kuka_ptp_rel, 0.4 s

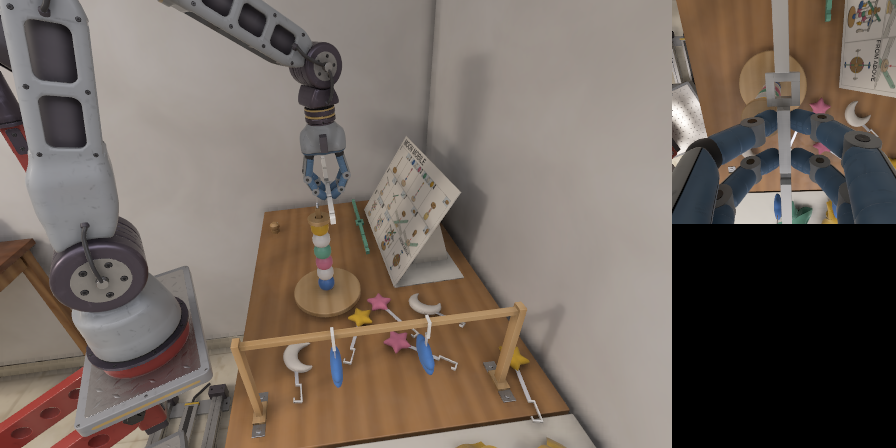R joints -5 8 116 1 55 27, 723 43 1052, 1 1 -100, 93 -37 0, 5, tips 18 -10 146, 18 11 146, -18 11 146, -18 -10 146. Torso joints 387. Base. Camera 457 -575 1382, 35 77 -53, 89 -45 -8

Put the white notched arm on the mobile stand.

PTP_REL {A1 4.07, A2 -4.13, A3 6.53, A4 0.50, A5 -2.60, A6 -4.16}
GRIP(0.0)
